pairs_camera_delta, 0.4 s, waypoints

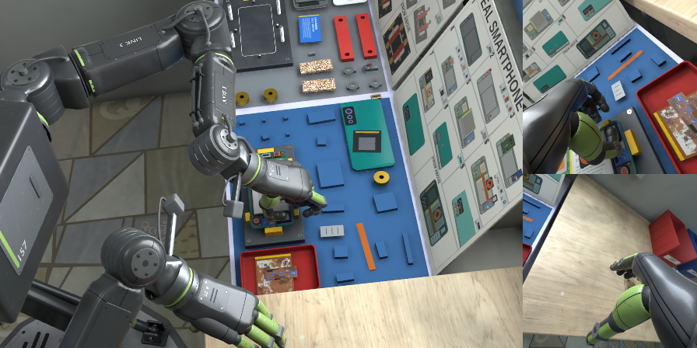R -35 221 1214, 9 61 79, 97 11 -20, 96, tips 15 -12 123, 21 106 124, 4 106 125, -13 107 122, -28 104 102. L 58 76 1506, 14 61 78, -99 16 6, 14, tips 16 -27 105, 17 -68 108, 6 -43 74, -10 -40 66, -22 -39 60. Base. Camera 1264, -9 -61 -79

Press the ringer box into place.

R: position x=+1 y=+0 z=+0 rotation rx=+0.1 ry=+0.0 rz=+0.0 | L: position x=+1 y=-8 z=-9 rotation rx=+0.2 ry=-0.2 rz=+0.0 grip=-7 thumb thumb_x=+1 thumb_y=-4 thumb_z=+1 index index_x=+0 index_y=+6 index_z=+0 middle middle_x=+0 middle_y=+0 middle_z=+0 ring ring_x=+0 ring_y=+0 ring_z=+0 little little_x=+0 little_y=+0 little_z=-1 | base forward=+0 left=+0 turn_left=+0.0
